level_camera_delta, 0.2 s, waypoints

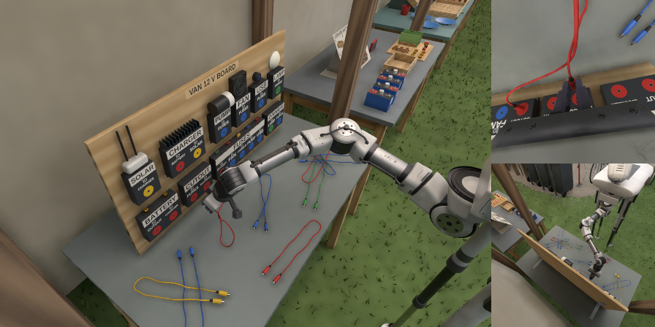R -133 837 679, -40 87 29, -59 0 -81, 12. Base. Camera 946, -1 68 73, 100 1 0

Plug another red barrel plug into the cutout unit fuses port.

R483501512500500500488 B500500500
